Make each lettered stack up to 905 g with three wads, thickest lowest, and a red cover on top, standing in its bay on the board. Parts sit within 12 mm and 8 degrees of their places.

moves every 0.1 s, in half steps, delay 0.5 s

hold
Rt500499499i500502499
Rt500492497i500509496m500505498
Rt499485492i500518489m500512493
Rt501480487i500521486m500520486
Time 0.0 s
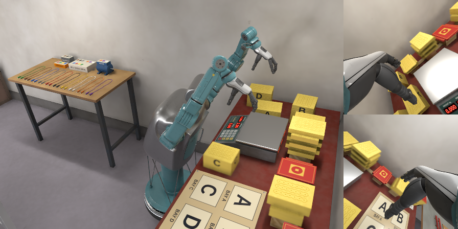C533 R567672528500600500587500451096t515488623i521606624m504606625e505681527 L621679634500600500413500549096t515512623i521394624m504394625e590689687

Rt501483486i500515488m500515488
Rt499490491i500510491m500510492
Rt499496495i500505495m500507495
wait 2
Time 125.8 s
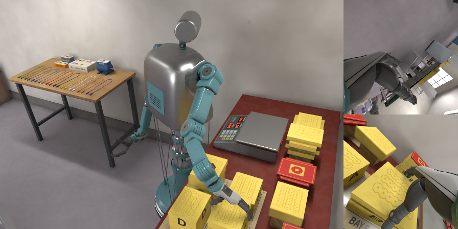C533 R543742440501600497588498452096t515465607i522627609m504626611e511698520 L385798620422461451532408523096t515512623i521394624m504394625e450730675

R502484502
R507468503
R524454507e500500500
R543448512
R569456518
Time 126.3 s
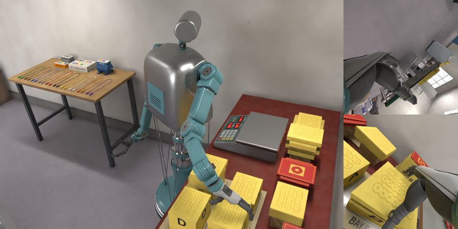C533 R543742440501600497588498452096t515464606i522630607m504630608e511698520 L385798620422461451532408523096t515512623i521394624m504394625e450730675

R587470525
R596482529502500500500
R600490531
R600504531
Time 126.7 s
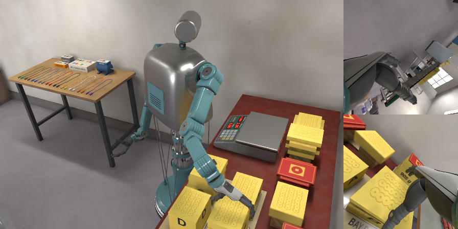C533 R546734441501600497588498452096t515464606i522630607m504630608e511697520 L385798620422461451532408523096t515512623i521394624m504394625e450731676

R598516529
R595526527
R593534528e554524505
R593538528502500500500
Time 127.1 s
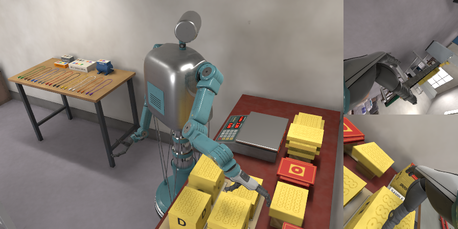C533 R562728445501600498588498452096t515464606i522630607m504630608e514699519 L385798620422461451532408523096t515512623i521394624m504394625e450731676

R591538526
R580538522
R568536521
R548540515
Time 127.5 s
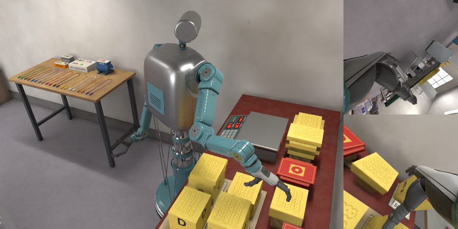C533 R583731452501600498588498452096t515464606i522630607m504630608e522703519 L385798620422461451532408523096t515512623i521394624m504394625e450731676

R531544510
R515538505
R509528502
R502516502
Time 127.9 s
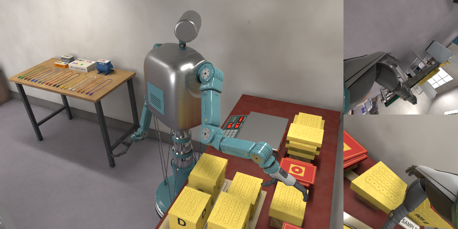C533 R604740458501600499588499452096t515464606i522630607m504630608e536707520 L385798620422461451532408523096t515512623i521394624m504394625e450730674

hold
R500500500
hold
R500500500t500503503i500497503m500497503
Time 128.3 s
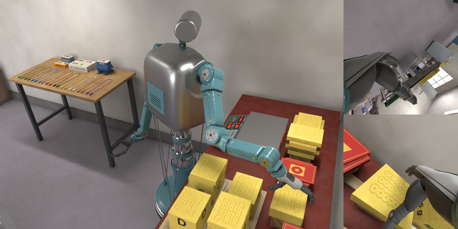C533 R610748460501600499588499452096t515464606i522630607m504630608e539709522 L385798620422461451532408523096t515512623i521394624m504394625e450730674

R498508500502498500500t500508507i500491507m500491507
R498516500t500512509i500488510m500488510
R496514501t500511508i500488509m500488509
R496510501t500508505i500489508m500488508
R496506501t500501502i500495503m500495502
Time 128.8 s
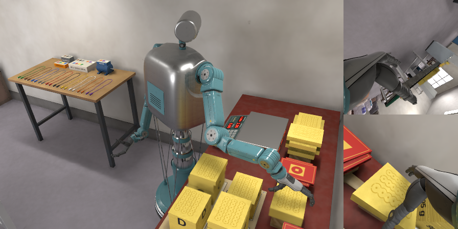C533 R610750460501600499588499452096t515464606i522630607m504630608e539709522 L385798620422461451532408523096t515512623i521394624m504394625e450730674

Rt500499498i499497501m500499499
Rt500504501i499494501m500498498
Rt500509503i499491503m500496500
Ri500490503
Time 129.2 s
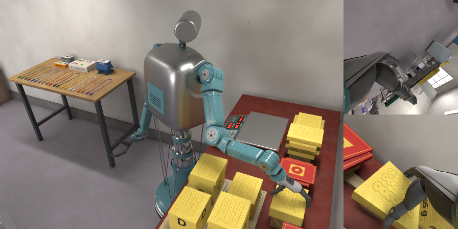C533 R610752460502600499588498453096t515474615i522618617m504618619e539710523 L385798620422461451532408523096t515512623i521394624m504394625e450730674

Rt500511505i500486506m500491504
hold
Rt500512505i500489505
Rt500514505i500489505m500494503
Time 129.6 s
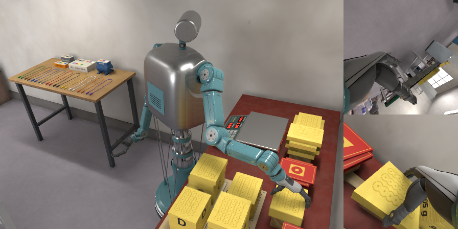C533 R610752460502600499588498453096t516476616i521617617m504617618e539710523 L385798620422461451532408523096t515512623i521394624m504394625e450730674

Rm500494503
R498502500t500514505i500488505m500493503
R498490500
R495474503
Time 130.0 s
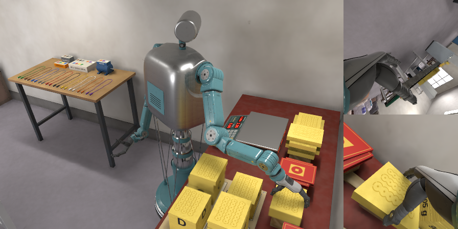C533 R609752460502600499588498453096t515477617i521613619m504613620e539710523 L385798620422461451532408523096t515512623i521394624m504394625e450730674

R484452511
R468440521500500500500
R444450536
R426468550
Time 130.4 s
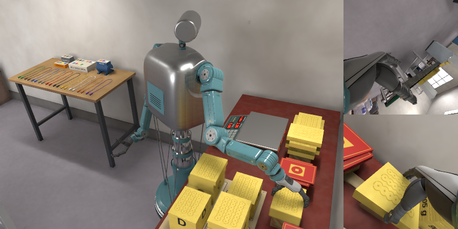C533 R609751460502600499588498453096t515481619i521612621m504611622e538710523 L385798620422461451532408523096t515512623i521394624m504394625e450730674

R416484556
R414494558t498509502i499489503m501494501
R414498558
R416500556e431518563
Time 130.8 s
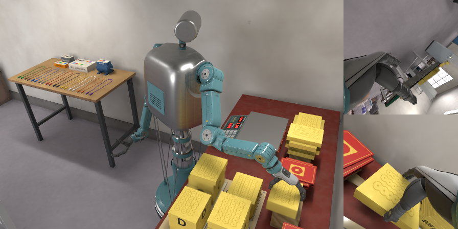C533 R604742463502600499588498453096t515483620i522611621m504611623e534710523 L385798620422461451532408523096t515512623i521394624m504394625e450730674

R423504551
R434510544500500498500
R453524532
R471536520e495518544
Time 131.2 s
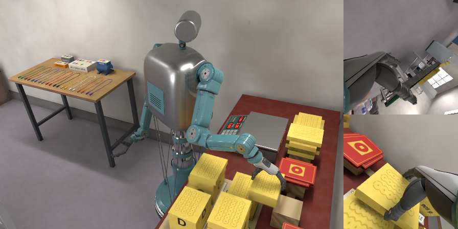C533 R584739477502600499588498453096t515485621i521611621m504611623e514715535 L385798620422461451532408523096t515512623i521394624m504394625e450730674

R488536511e513522532
R495528503e517518521
R498514500e510510508
R498504500
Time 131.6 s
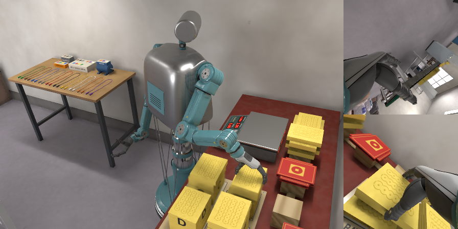C533 R571741485503600498588497452096t515485621i521611621m504611623e505717545 L385798620422461451532408523096t515512623i521394624m504394625e450730675

Rt498507501i500489504m500493501
hold
R500500500t503505501i500491503m500495501
Rt499502501i500497501m500498501e508504500
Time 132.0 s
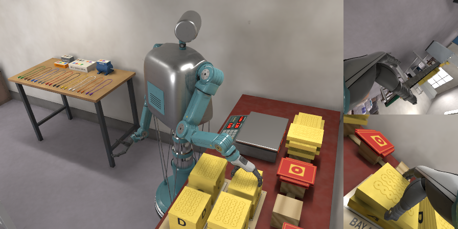C533 R568748487503600499588497453096t515485621i521611621m504611623e505721553 L385798619422461451532408523096t515512623i521394624m504394625e450730675

Rt500499500i500500499m500501500
Rt498499499i500501499m500502499e510506500
Rt499499499i500502499m500502498
Rt499498499i500502499m500502498
Rt500496498i499505497m500506496
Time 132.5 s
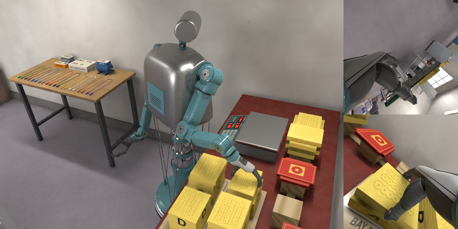C533 R568748487503600499588497453096t516485621i522611621m504611623e505721553 L385798620422461451532408523096t515512623i521394624m504394625e450730675

Rt501488492i499510491m500508493
Rt501482484i499515487m500516487
Rt500487489i500512490m500511491
R500500500m500508494
